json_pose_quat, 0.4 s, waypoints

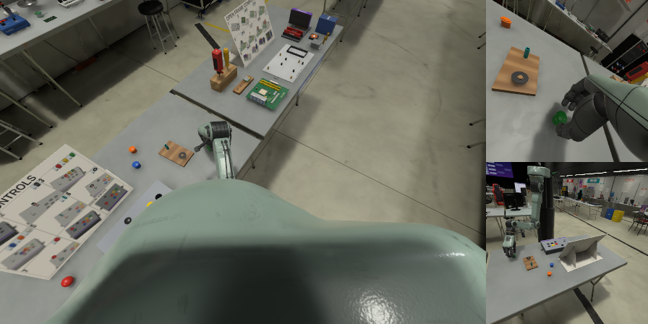R 618 -7 846, 0 0 -100, 97 25 0, 41, tips 19 26 149, 31 86 150, 8 86 150, -13 48 79. Base. Camera 91 -19 1616, 44 -14 -89, -30 -95 0
{"arm": {"position": [0.618, -0.007, 0.846], "rotation": [0.000, -0.612, -0.791, 0.002], "gripper": 0.041, "thumb": [0.019, 0.026, 0.149], "index": [0.031, 0.086, 0.150], "middle": [0.008, 0.086, 0.150], "ring": [-0.013, 0.048, 0.079]}, "base": [0.000, 0.000, 0.000]}

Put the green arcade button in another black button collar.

{"arm": {"position": [0.618, -0.007, 0.832], "rotation": [-0.001, -0.613, -0.790, 0.001], "gripper": 0.026, "thumb": [0.019, 0.033, 0.149], "index": [0.031, 0.077, 0.150], "middle": [0.008, 0.078, 0.150], "ring": [-0.013, 0.048, 0.080]}}
